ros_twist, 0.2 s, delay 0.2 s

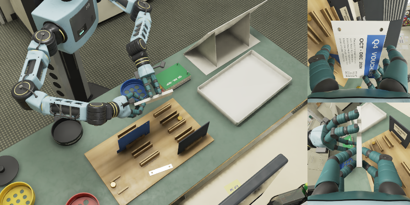R 554 -311 240, 36 78 -51, 66 -60 -45, 4, tips 19 -9 129, 19 11 130, -19 11 130, -19 -9 130. L 593 -239 224, 66 -60 -46, 21 -44 87, 112, tips 19 71 129, 19 -71 128, -19 -70 128, -19 70 129. Base. Camera 914 -971 1297, -24 53 -81, 91 41 0

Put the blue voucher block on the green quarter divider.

right_twist: {linear: {x: 0.000, y: 0.000, z: 0.000}, angular: {x: 0.00, y: 0.00, z: 0.00}}
right_gripper: {position: 0.000}
right_thumb: {thumb_x: 0.000, thumb_y: 0.000, thumb_z: 0.000}
right_index: {index_x: 0.000, index_y: 0.000, index_z: 0.000}
right_middle: {middle_x: 0.000, middle_y: 0.000, middle_z: 0.000}
right_ring: {ring_x: 0.000, ring_y: 0.000, ring_z: 0.000}
left_twist: {linear: {x: 0.000, y: 0.000, z: 0.000}, angular: {x: 0.01, y: -0.01, z: 0.00}}
left_gripper: {position: 0.102}
left_thumb: {thumb_x: 0.000, thumb_y: -0.048, thumb_z: 0.007}
left_index: {index_x: 0.000, index_y: 0.047, index_z: 0.006}
left_middle: {middle_x: 0.000, middle_y: 0.044, middle_z: 0.006}
left_ring: {ring_x: 0.000, ring_y: -0.047, ring_z: 0.006}
cmd_vel: {linear: {x: 0.000, y: 0.000}, angular: {z: 0.00}}
